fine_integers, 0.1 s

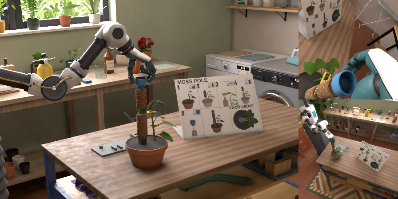R 569 -497 1228, -1 -2 -100, 95 -30 0, 54, tips 15 12 124, 24 81 125, 7 81 125, -10 40 64, -21 40 58. Base. Camera -529 -1811 1636, 63 73 -28, 75 -66 -2
56886,-49689,122849,25194,18502,-325,5399,1540,1206,12439,2407,8069,12543,655,8142,12543,-984,4004,6421,-2147,3987,5821,0,0,0

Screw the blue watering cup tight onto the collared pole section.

56911,-49561,122899,20333,23891,-165,5400,1536,1219,12441,2408,8088,12544,649,8176,12541,-985,4009,6539,-2059,3914,5944,-2,1,0
